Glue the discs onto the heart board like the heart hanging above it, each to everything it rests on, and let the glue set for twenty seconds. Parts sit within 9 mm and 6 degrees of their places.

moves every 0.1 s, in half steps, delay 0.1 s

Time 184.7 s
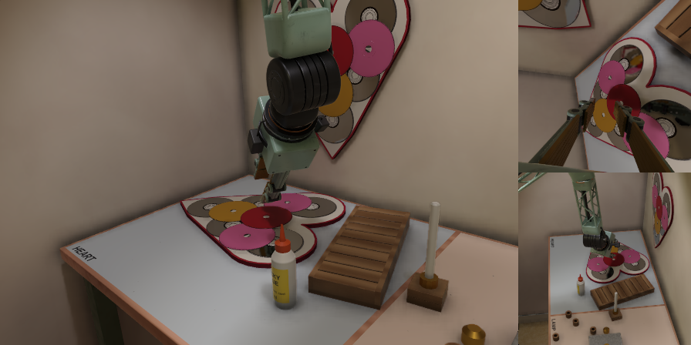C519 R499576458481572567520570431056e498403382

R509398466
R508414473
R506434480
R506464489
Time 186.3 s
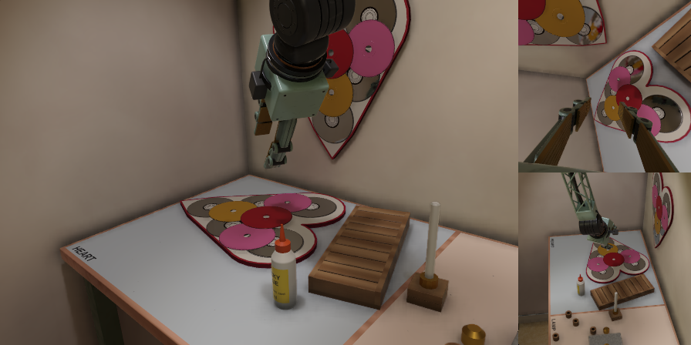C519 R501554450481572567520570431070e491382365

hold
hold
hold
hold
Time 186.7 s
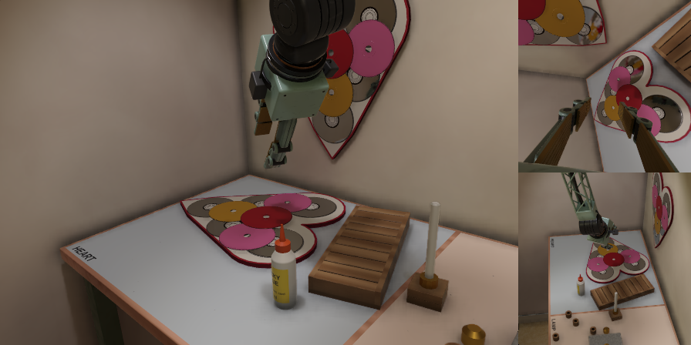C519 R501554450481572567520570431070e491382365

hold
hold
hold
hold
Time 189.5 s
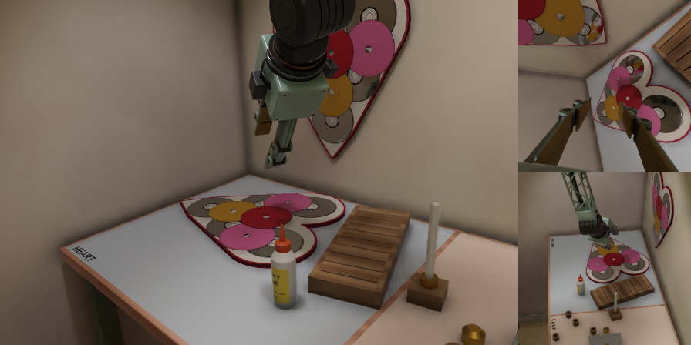C519 R501554450481572567520570431070e491382365

hold
hold
hold
hold
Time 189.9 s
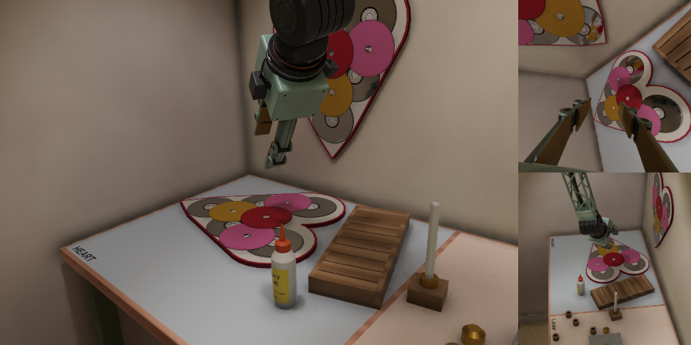C519 R501554450481572567520570431070e491382365

hold
hold
hold
hold
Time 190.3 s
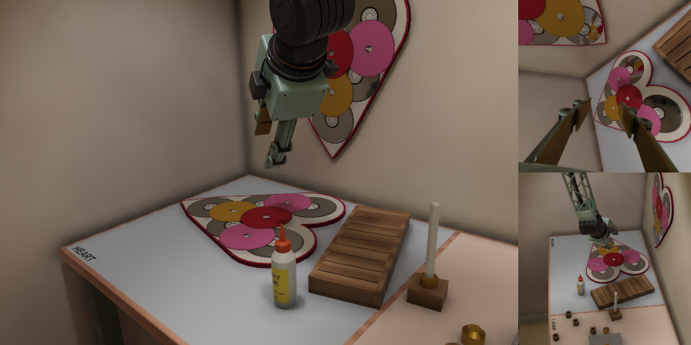C519 R501554450481572567520570431070e491382365

hold
hold
hold
hold
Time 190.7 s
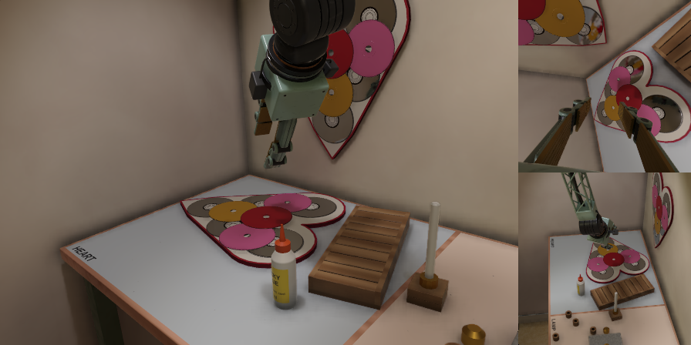C519 R501554450481572567520570431070e491382365

hold
hold
hold
hold
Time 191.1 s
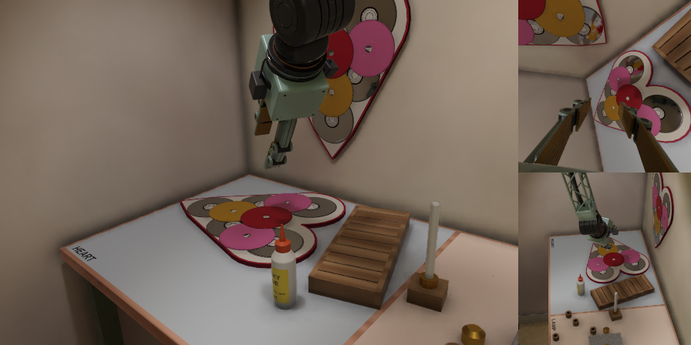C519 R501554450481572567520570431070e491382365

hold
hold
hold
hold
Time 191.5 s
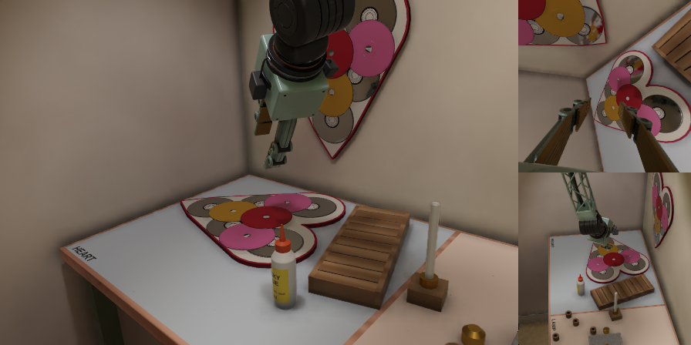C519 R501554450481572567520570431070e491382365

hold
hold
hold
hold
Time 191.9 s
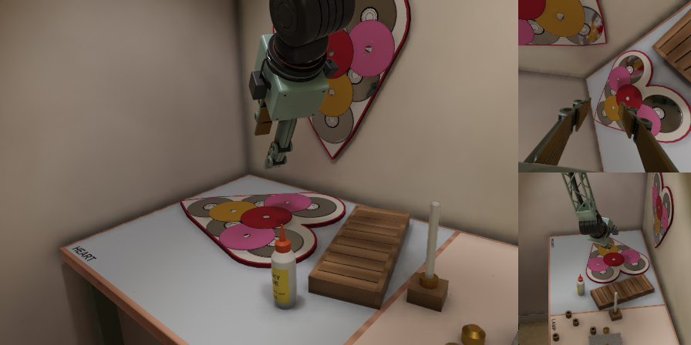C519 R501554450481572567520570431070e491382365

hold
hold
hold
hold
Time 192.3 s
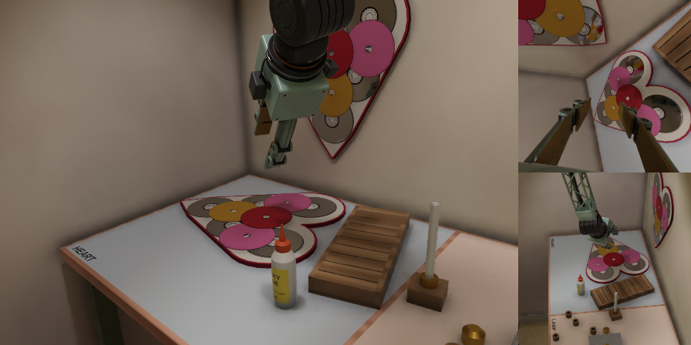C519 R501554450481572567520570431070e491382365

hold
hold
hold
hold
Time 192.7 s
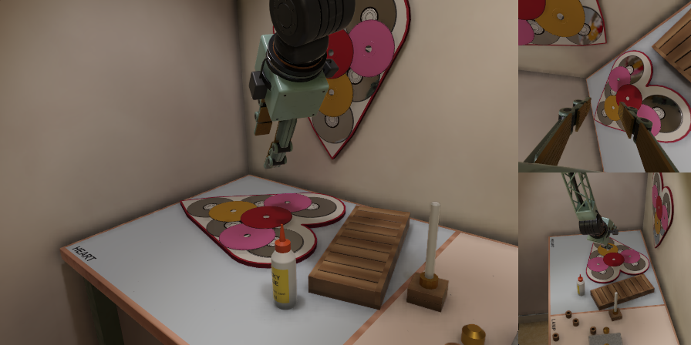C519 R501554450481572567520570431070e491382365

hold
hold
hold
hold
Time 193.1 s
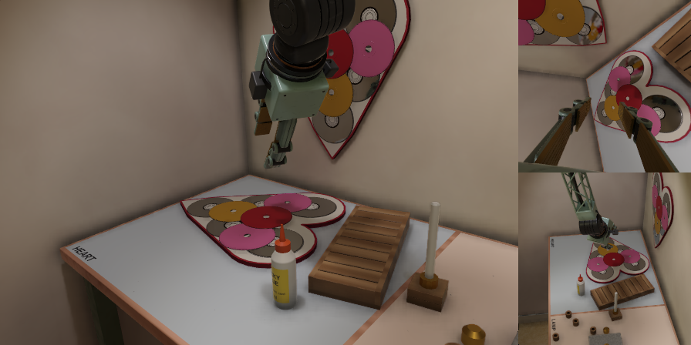C519 R501554450481572567520570431070e491382365

hold
hold
hold
hold
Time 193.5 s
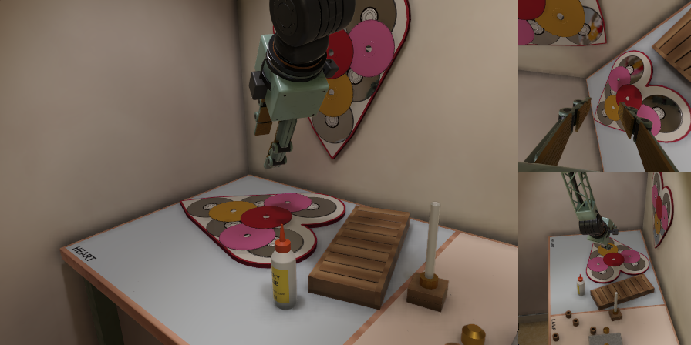C519 R501554450481572567520570431070e491382365

hold
hold
hold
hold
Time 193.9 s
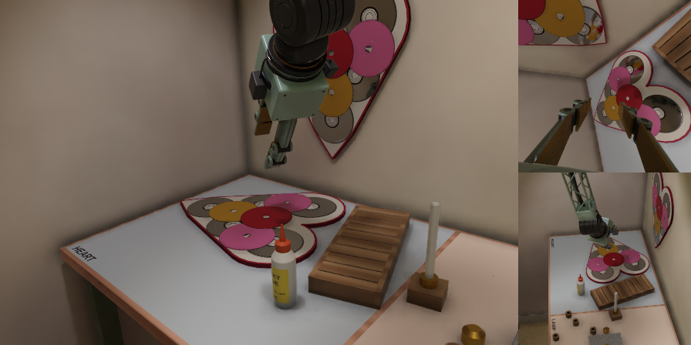C519 R501554450481572567520570431070e491382365

hold
hold
hold
hold
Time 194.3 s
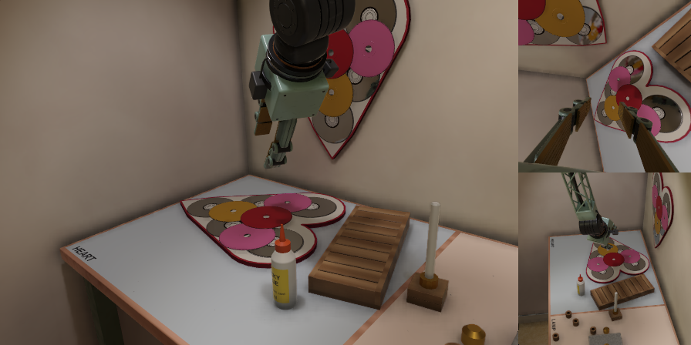C519 R501554450481572567520570431070e491382365

hold
hold
hold
hold
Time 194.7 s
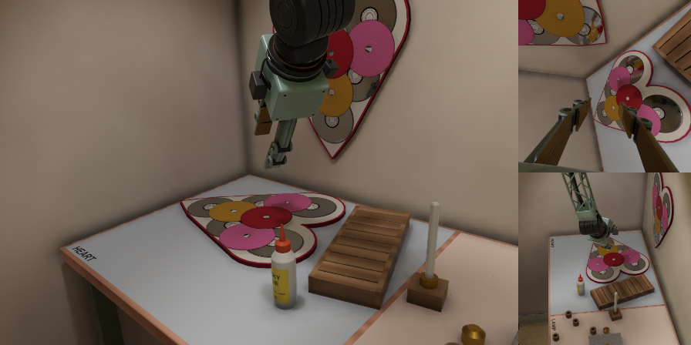C519 R501554450481572567520570431070e491382365

hold
hold
hold
hold
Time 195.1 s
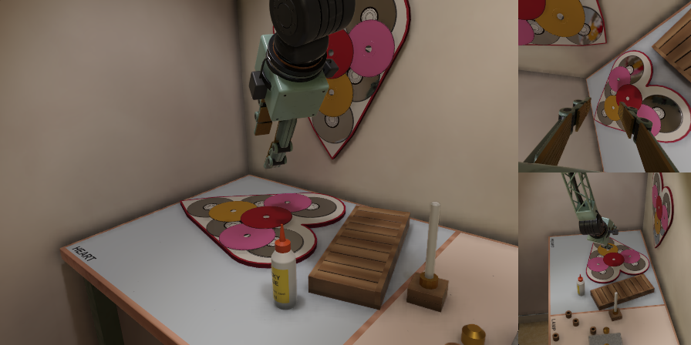C519 R501554450481572567520570431070e491382365

hold
hold
hold
hold
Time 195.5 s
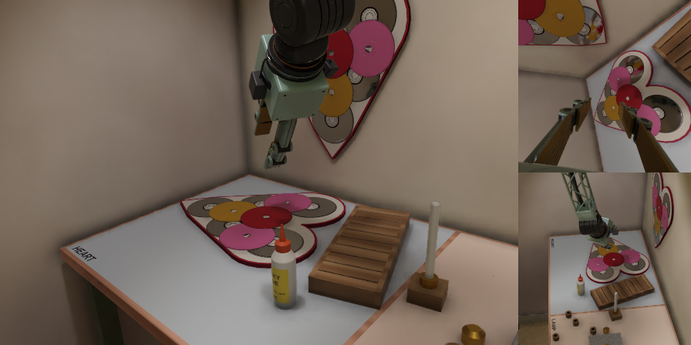C519 R501554450481572567520570431070e491382365

hold
hold
hold
hold
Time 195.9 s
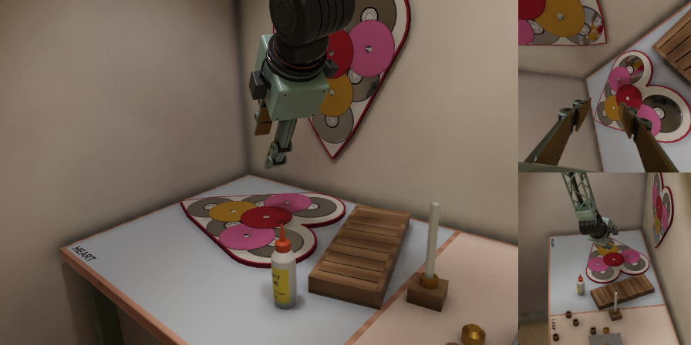C519 R501554450481572567520570431070e491382365

hold
hold
hold
hold
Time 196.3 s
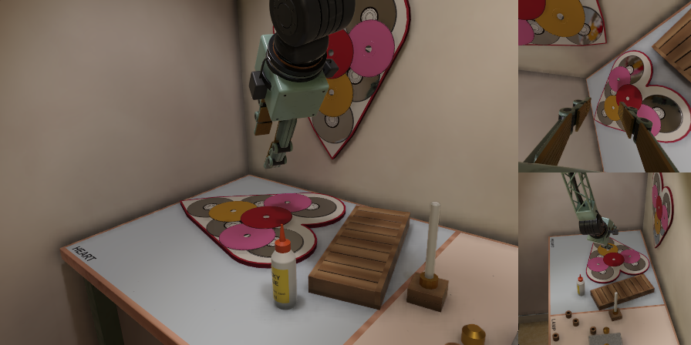C519 R501554450481572567520570431070e491382365

done
